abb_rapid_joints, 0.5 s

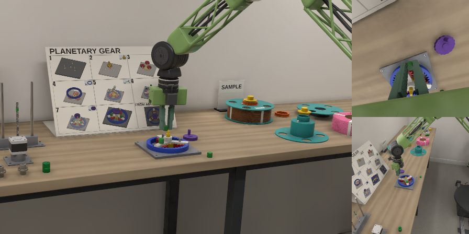R joints -1 45 87 0 47 36, 957 23 38, 1 0 -100, -56 -83 0, 15. Torso joints 523. Base. Camera -38 1381 521, 56 -79 -25, -81 -59 6
MoveAbsJ [-1.5,45.4,86.9,0.0,47.3,35.7], vmax, fine, tool0;
g_MoveTo 14.6;
Set_torso [523.3];
Set_base [0.0,0.0,0.0];

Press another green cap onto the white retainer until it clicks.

MoveAbsJ [-4.1,44.0,89.3,0.2,46.8,38.3], vmax, fine, tool0;
g_MoveTo 0.0;
